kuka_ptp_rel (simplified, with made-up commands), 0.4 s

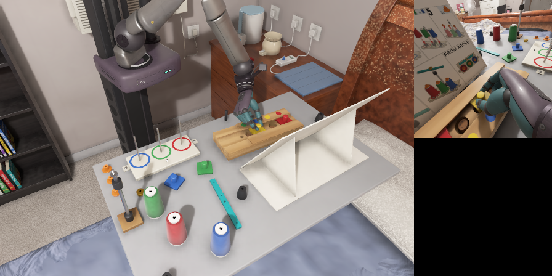R joints -28 54 15 101 89 -64 27, 564 189 58, 70 10 -71, 16 -99 2, 5, tips 15 33 124, 15 61 125, 7 45 63, -10 42 56, -22 42 51. Torso joints 699. Base. Camera 1052 -483 754, -55 48 -68, 66 75 -1

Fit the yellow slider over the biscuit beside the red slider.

PTP_REL {A1 -2.28, A2 3.07, A3 1.36, A4 -7.44, A5 2.83, A6 -2.64, A7 -4.21}
GRIP(0.0)
